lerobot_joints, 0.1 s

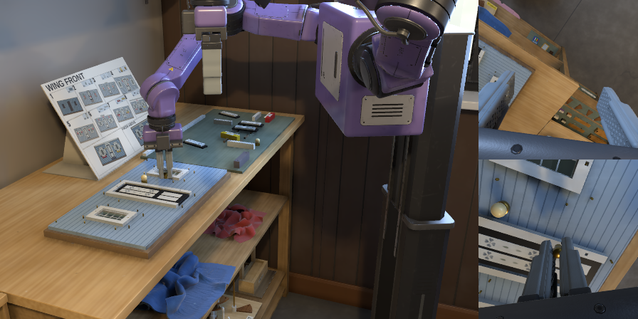R joints 100 15 57 82 85 73 124, 526 -54 75, -1 0 -100, -100 -9 1, 10. L joints 164 62 41 114 -14 -121 81, 402 302 395, 0 0 -100, 0 100 0, 94. Torso joints 825. Base. Camera 404 1183 600, -5 -93 -37, -100 6 -1
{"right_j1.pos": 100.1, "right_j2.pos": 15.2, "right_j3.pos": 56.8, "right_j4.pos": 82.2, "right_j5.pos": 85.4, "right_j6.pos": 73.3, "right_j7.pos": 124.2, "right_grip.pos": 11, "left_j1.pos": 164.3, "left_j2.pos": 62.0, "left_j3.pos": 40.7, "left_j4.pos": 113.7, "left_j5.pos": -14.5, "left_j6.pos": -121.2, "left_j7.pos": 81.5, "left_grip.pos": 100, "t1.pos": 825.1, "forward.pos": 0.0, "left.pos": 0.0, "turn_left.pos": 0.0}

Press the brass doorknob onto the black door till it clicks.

{"right_j1.pos": 96.9, "right_j2.pos": 11.2, "right_j3.pos": 57.2, "right_j4.pos": 75.8, "right_j5.pos": 85.6, "right_j6.pos": 72.7, "right_j7.pos": 122.9, "right_grip.pos": 0, "left_j1.pos": 164.3, "left_j2.pos": 62.0, "left_j3.pos": 40.7, "left_j4.pos": 113.7, "left_j5.pos": -14.4, "left_j6.pos": -121.1, "left_j7.pos": 81.5, "left_grip.pos": 100, "t1.pos": 825.2, "forward.pos": 0.0, "left.pos": 0.0, "turn_left.pos": 0.0}
